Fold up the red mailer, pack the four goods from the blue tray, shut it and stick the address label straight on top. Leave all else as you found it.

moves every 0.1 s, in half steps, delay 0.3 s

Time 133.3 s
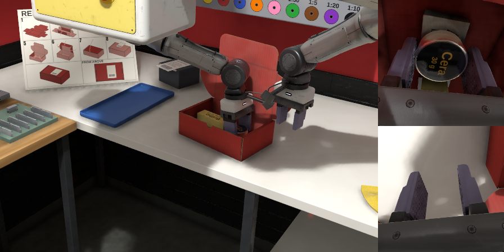C526 R566644543499600501426499567040e602547490 L536666571511599491432500426056e457591594

L500500500500500500513
hold
hold
hold
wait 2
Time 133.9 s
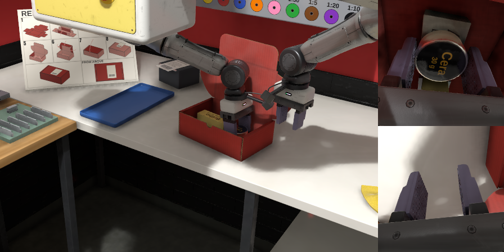C526 R566644543499600501426499567040e602547490 L536667571511599491432500426056e457591594

hold
hold
R512464520504468501494 L500454500e497478525
R523430540506438501500 L500408500500502500500e493462544
R527416551508424500500e509454492 L498394509502512500500e489456552
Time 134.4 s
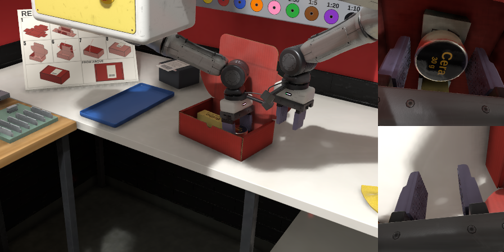C526 R566644543499600501426499567040e602547490 L535667571511599491432500426069e457591594

R522428544506424501500 L486410511502526498500e484458550
R516438537507424503500 L466430515503548497500
R515442540509422502500 L458446525507568494500
R510450539508422500500 L458454532507576494500
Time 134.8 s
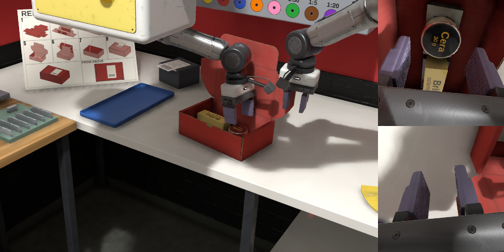C526 R570633550498600504407497537034e603540489 L535652572511599491430501429069e455585601

R506458536508424500500 L458458532507578494500e469450547
R503468534506424501500 L460460533507578494500e471448545
R501478533506426501500 L462462535507576494500e470450541
R495504526506436501500 L465464536507576494500e469452537
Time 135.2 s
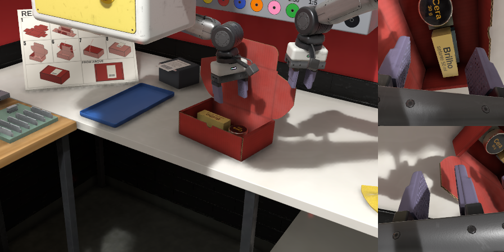C526 R573620558493600507402495481034e604533490 L528639576511599490406507465069e449576612

R492526520504454501500 L469464537507576492500e470452533
R494526509502474502500 L471466539507578492500
L474468542507578492500
L477472544507578494500
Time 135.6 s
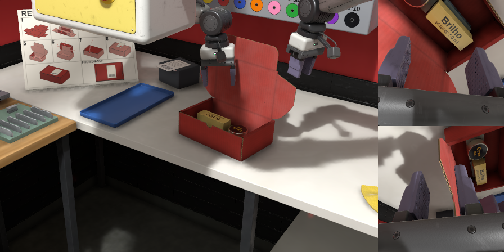C526 R573616564489599508425496434034e603530494 L519631583510599490403512521069e442565621

L477474546507578494500
L482474549507576492500e475460518
L484476550507576492500e477458517
L487478552507578492500
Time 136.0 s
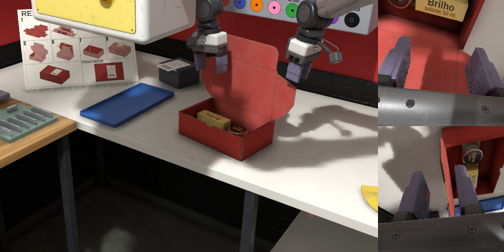C526 R572619565487599507433497426034e603532496 L514624592510599490431514571069e436556626

L489480553507578492500
L493480555507578492500
L496484558507576492500
L496486560507578492500
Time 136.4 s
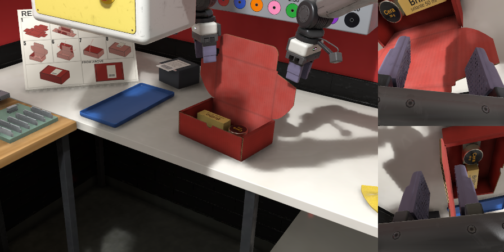C526 R572619565487599507433497426034e603532496 L510619604509599489488512599069e430547630

L498492560507576492500
L502512549505562495500e502496500
R500500500 L503530534503546495500
L503526516502528498500
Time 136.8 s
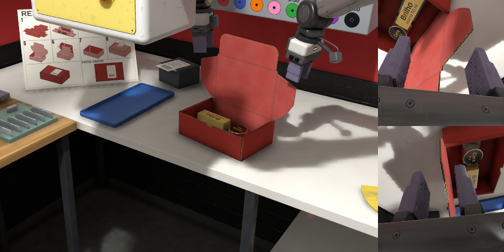C526 R572619565487599507433497426034e603532496 L509615615509599489537507593069e428545631

hold
hold
hold
R495538503500500500496 L501538496502498500461
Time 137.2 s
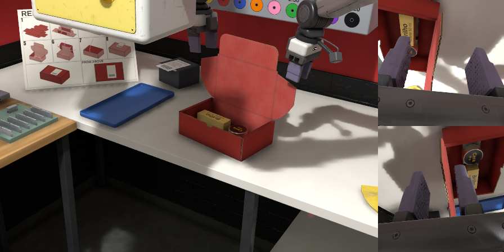C526 R572619566487599507433497426034e603532496 L509619623508599488567504574069e429546631

R489572504 L502572491
R484578501500498500500 L501578487
R490558502e490528522 L505558493
R499532504 L506532499
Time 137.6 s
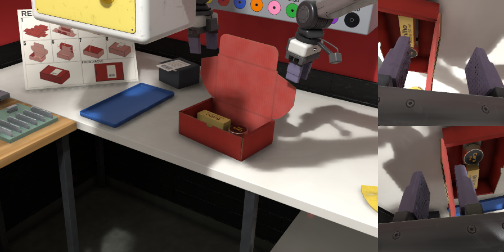C526 R572622566487599507433497426034e603534497 L510622623508599489567503574069e429547630

hold
R500500500
hold
hold
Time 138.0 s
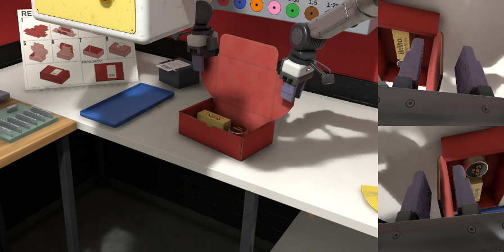C526 R570635567487599507433497426030e600540503 L510635621508599489567503574037e432555628

hold
R500500500500500500470 L500500500500500500470
hold
hold
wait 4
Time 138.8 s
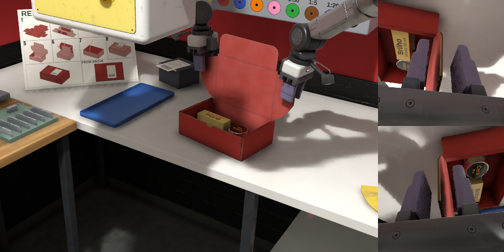C526 R570635567487599507433497426030e600540502 L510635621508599489567503574030e432555628

hold
L500500500
hold
hold
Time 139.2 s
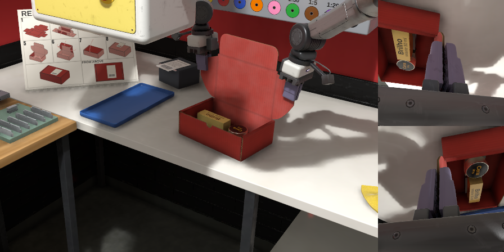C526 R570635567487599507433497426003e600541502 L510635621508599489567503574003e432555628

hold
R492498493500522498500 L494500493500480500500e495494503
R487498486500542498500 L489500486500458500500
R481500486500552498500 L488500480500448502500
R479500486498554500500 L489500478500446502500
R477498489498558500500 L491500475500442502500
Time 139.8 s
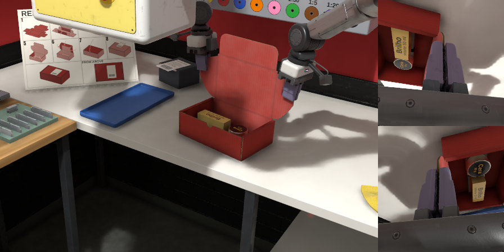C526 R568635565489599509423498436002e601541501 L509635620510599491556502583002e431554628

R474498491498564500500 L492500473500438502500
R470500494498568498500e497516505 L496500470500432502500e497510497
R467500497500572498500e494518509 L499500467502428500500e501512496
R463502500503576497500 L502502463505426497500e503518493
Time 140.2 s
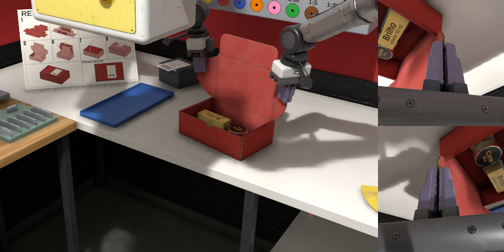C526 R564635563494599512405498468002e601543499 L507634615512599495522502597002e428555628

R459506499509580494500 L503506458508422490500
R453512498520582488500 L503514454514420481500
R451518498529580484500 L502520453518422472500
R456522497535566484500 L501522457522434467500
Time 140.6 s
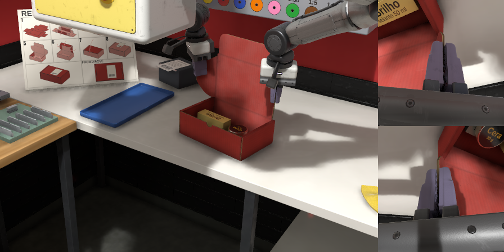C526 R557635562503599515402500521002e600547500 L507635608513599504470500595002e428558627

R465524497535550484500e469568509 L499524465522450467500
R476524493531528483500e473554506 L495526477522472469500
R483526489528508480500e477546499 L491524486525490474500
R487526486524500479500e479540496 L490524490526498478500
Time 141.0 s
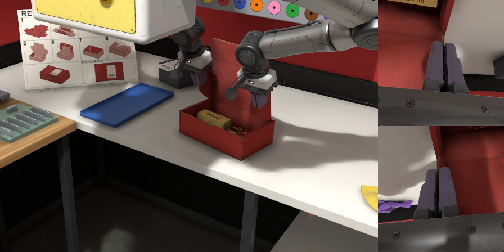C526 R547639562529591530429499571002e593565502 L508639598527591530424502565002e425574621

R489524488522500481500 L490524490522500479500
R490522490521500483500 L490522492521500481500
R492522491519500484500 L492522493521500483500e492528481
R494522493519498484500 L495520495519500484500e496524482
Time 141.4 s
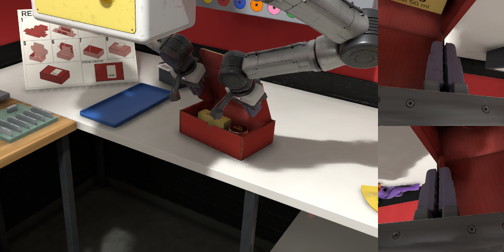C526 R544643560542580544432496573002e590572502 L506643595540580544422505562002e422580617

R495520495517498486500 L497518497517498484500e496524482
R497512497510500492500 L497510497510498492500
R498506498
R500502500 L502500502502500500500
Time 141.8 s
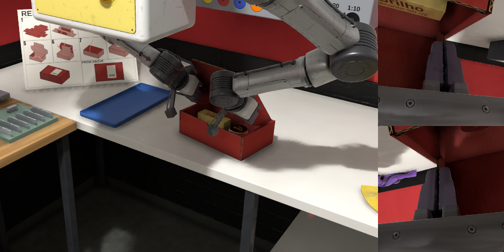C526 R543648558552566554431495572002e585580502 L504648594550567555423506563002e419586613

hold
hold
L500498500500498500536
hold
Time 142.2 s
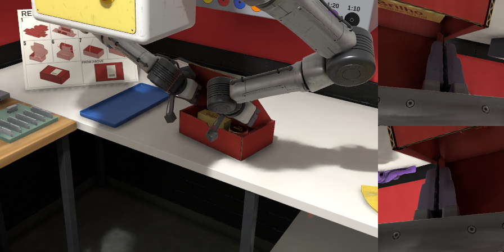C526 R543649558554563556431494573002e584582501 L504649593552564557423506563002e419588611

hold
hold
L500500502
hold
hold
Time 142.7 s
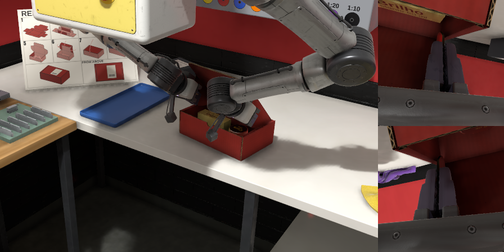C526 R543649558554563556431494572002e584582501 L504649593552564557422507563006e419588611

hold
hold
hold
hold
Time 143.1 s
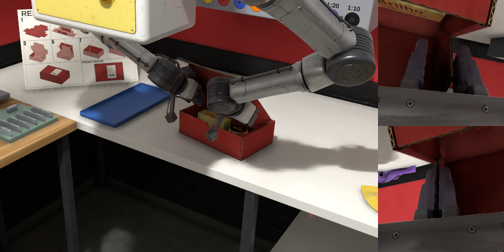C526 R543649558554563556431494572002e583582502 L504649594551564557422506563037e419588611

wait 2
L495496497
L490488490498502502500
L471466469
L455442452503504503500e479490509
L460432449511518514500e497478517
L477432458522534528500e522466526
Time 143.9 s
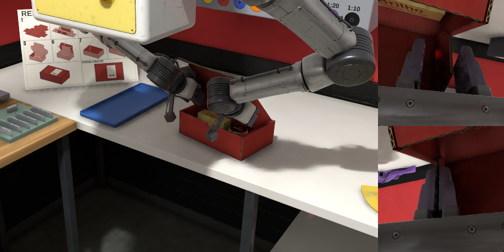C526 R543649558554563556431494572002e583582502 L503648593551565557423506563038e418588612

L489436466529546539500e541454530
L495438468532552542500e556446531
L504440469534554544500e569442526
L510446469534554546500e580440520
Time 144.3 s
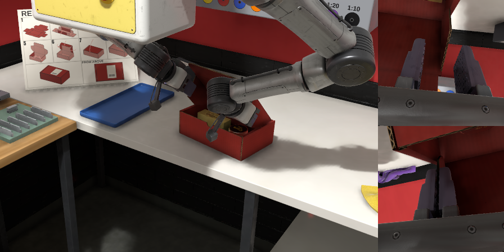C526 R543649558554563556431494572002e584582501 L496635583552566555431493573038e418584615

L522452467534554546500e592438511
L532460467534554546500e600438501
L540462465534556546500e605434492
L543464464534554544500e603432484
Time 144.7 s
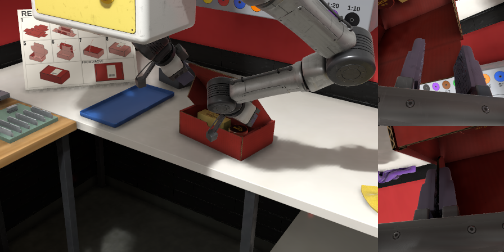C526 R543649558554563556431494572002e583582502 L496622576551569551471458586038e431572621

L543466464534554544500e599430477
L540468467531550540500e588430473
L524480480520532526500
hold
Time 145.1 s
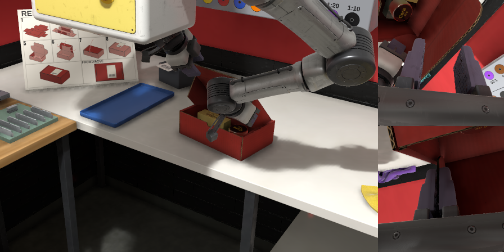C526 R543649558554563556431495572002e583582502 L505613568548573549528435570038e458554618

L500500500
hold
L503504503
L516528517
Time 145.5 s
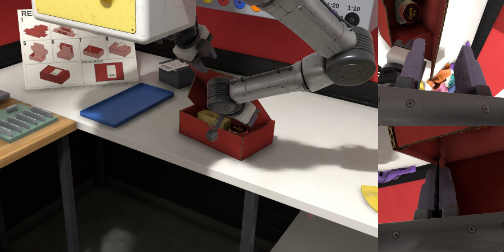C526 R543649558554563556431495572002e583582502 L509609564545574549551433554038e465548615

L529552533502500498500
L532554534
L524540526
L513522514
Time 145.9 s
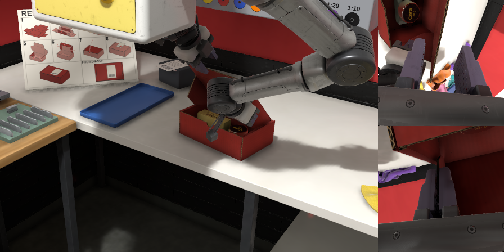C526 R543649558554563556431494572002e583582502 L511612566545574549551433555038e464549616

hold
hold
hold
hold
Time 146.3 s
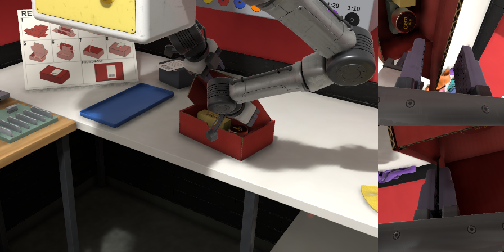C526 R543649558554563556431494572002e583582502 L516620571546574550550432554038e463552616

hold
L498500500
hold
hold
hold
L500500500500500500462
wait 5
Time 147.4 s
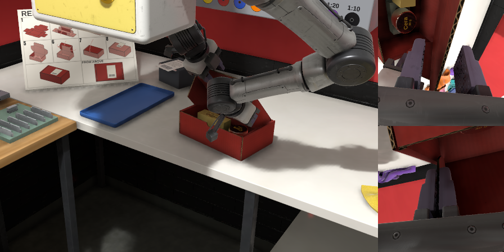C526 R543649558554563556431494572002e583582502 L516621571546574550550432554034e463552616

hold
hold
hold
hold
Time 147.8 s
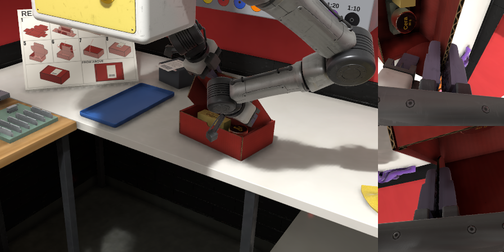C526 R543649558554563556431494572002e583582502 L516621571546574549550432554003e463552616

hold
hold
R500502500500498502516
hold
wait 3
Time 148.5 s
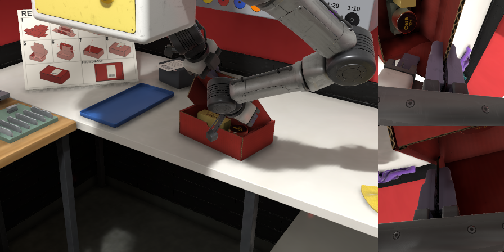C526 R543649558553563556431494572002e584582501 L516621571546574549550433554002e463552616

R498498500500500500500
hold
R500500500
R498500498
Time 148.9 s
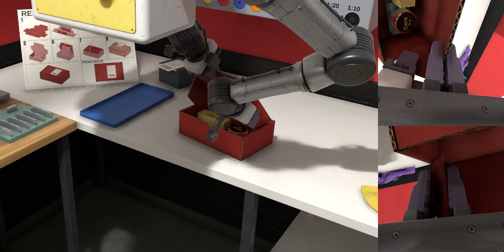C526 R543649558553564556431494572018e584582501 L516620571546574550550432554002e463552616

R495496497500502500500
R484480481
R465454458e503500495
R480450443e516488480
R530464440498500500500e537466451
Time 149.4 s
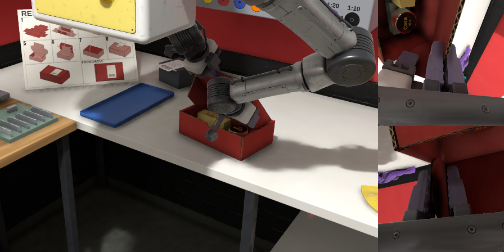C526 R542649558553564556431494572018e584582501 L516620571546574550550432554002e463552616

R570482452493494504500e554442435
R579492477481484508500e558422445
R570500512466474513500e553410470 L500500500
R562504542453464518500e543402501
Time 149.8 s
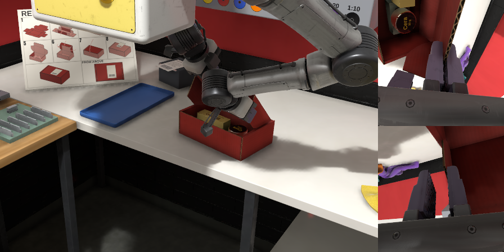C526 R540640547553564555431494572018e587579496 L516620571546574550550432554002e463552616

R555504558448458523500e533398530
R552502561448458525500
R549502557450460523500
R544502554453460520500e496436568
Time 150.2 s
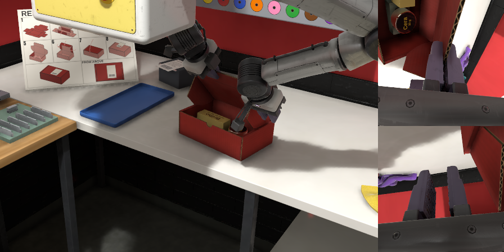C526 R557640550534583544417504556018e600555491 L516620571546574550550432554002e463552616

R538502553457460519500e489464562
R519506561465454520500e482506551
R499512572476444520500e474532553
R474522579488434519500
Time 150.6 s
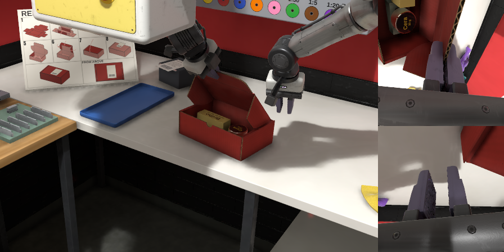C526 R568640562510598518404505527018e600542505 L516620571546574550550432554002e463552616

R455526585500428518500
R443528588508426519500 L498504498509500492500
R441528588512426518500 L495508497521500481500e519518482
R444532582512432516500 L494510493527500474500e527526472
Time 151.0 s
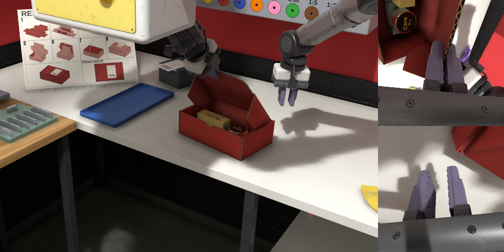C526 R568643576494600504401494491018e595547514 L516620571546574550550432554002e463552616

R445536569508438510500 L495510495531500471500e524536468
R457548538501456494500 L497512497534500468500e508556470
R470558504495478478500 L497514497538500465500e491574469
R477548480492492473500 L497516497539500463500e483582467
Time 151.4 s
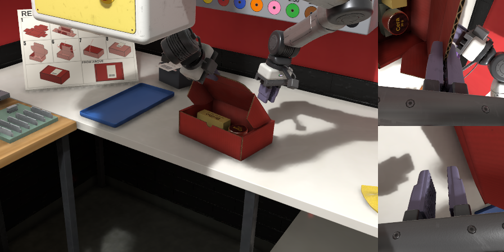C526 R554650596477597503423484438018e580560531 L515622570555559559540419543002e467557611

R478528474493496477500 L499516496541500463500e462594467
R486510484497498484500 L502516500541500463500e440602468
R497502495 L498516502539500463500e436594467
L498516502538498465500e450574466
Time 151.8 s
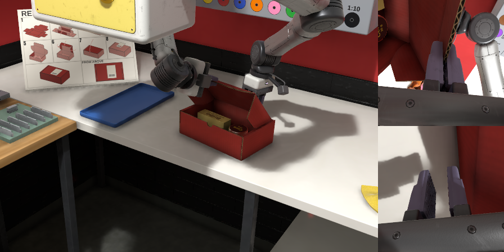C526 R548659597488599497432490427018e573563537 L514625570565531570521405523002e465569606

L500514502534498468500e464558465
L503512503529498473500e474544467
R500500500 L503510505526500476500e482536471
L503506503517500484500e490522482
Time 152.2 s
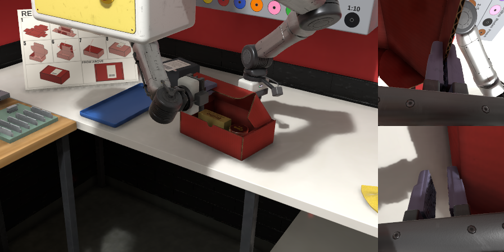C526 R546661595495600495432493427018e572563539 L514628570568488573492401492002e452591597

hold
hold
hold
hold
